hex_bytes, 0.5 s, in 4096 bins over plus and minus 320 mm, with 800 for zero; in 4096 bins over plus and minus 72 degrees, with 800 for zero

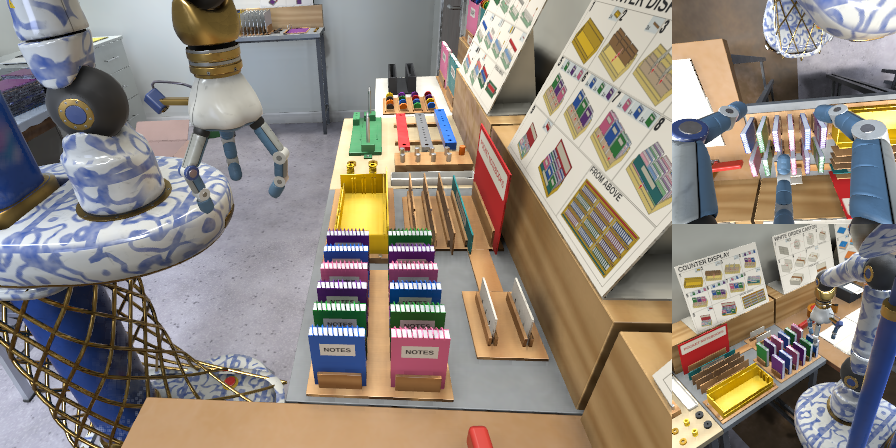R -147 260 502, -1 100 0, 64 1 76, 83, tips 0 -55 147, 41 24 147, -41 24 147. Base. Camera 507, -3 55 83, 100 6 0

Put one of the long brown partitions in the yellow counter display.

7C1A408BA8017F6A02B6880086C7FA7997C37FA86E7C07FA800800800
